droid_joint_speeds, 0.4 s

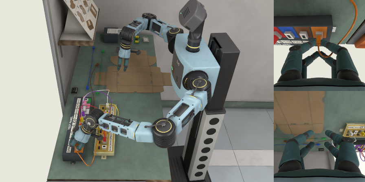R joints 75 70 -65 135 86 -98 -21, 376 -233 183, 15 -1 -99, 11 99 0, 29, tips 19 -22 131, 19 23 131, -19 22 131, -19 -22 131. L joints 77 49 -85 82 72 -56 -63, 642 254 92, 48 -14 -87, 17 98 -6, 4, tips 19 8 128, 19 -12 130, -19 -5 129, -19 4 128. Torso joints 689. Base. Camera 503 1174 1173, -12 -76 -64, -99 13 4

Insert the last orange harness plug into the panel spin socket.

[-0.13, -0.09, -0.22, -0.34, -0.14, 0.35, -1.44, 0.70, 0.000, -0.004, 0.000, 0.000, 0.004, 0.000, 0.000, 0.004, 0.000, 0.000, -0.003, 0.000, 0.04, 0.09, 0.02, 0.14, 0.00, -0.07, 0.04, 0.88, -0.001, 0.066, 0.033, 0.000, -0.100, 0.066, 0.000, -0.087, 0.061, 0.000, 0.086, 0.061, -0.001, 0.000, 0.000, 0.000]
